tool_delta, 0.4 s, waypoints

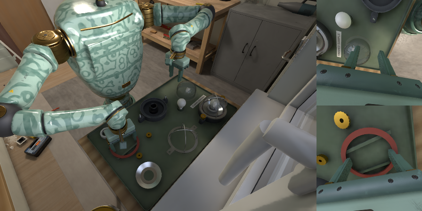R -148 625 332, 0 100 0, -84 0 -55, 90. L 89 501 640, 0 100 0, -70 0 71, 45. Base. Camera 649, 0 75 66, 100 0 0

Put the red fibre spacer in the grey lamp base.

R497492477500500500505 L500500500 B500500500
